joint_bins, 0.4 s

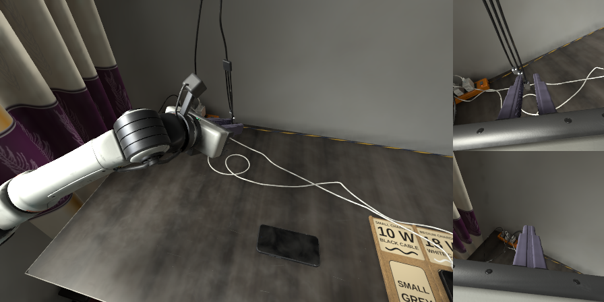R joints 117 8 -62 83 -122 97 57, 556 33 557, 85 18 -50, 21 -98 1, 0. L joints 53 34 -56 121 -152 66 40, 561 26 209, 76 -45 -48, -53 -85 -4, 22. Torso joints 298. Base. Head 5 44. Camera 152 7 521, 72 6 -69, 9 -100 0

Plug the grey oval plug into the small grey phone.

128 128 128 128 128 128 128 0 128 128 128 128 128 128 128 0 128 128 128 128 128 128
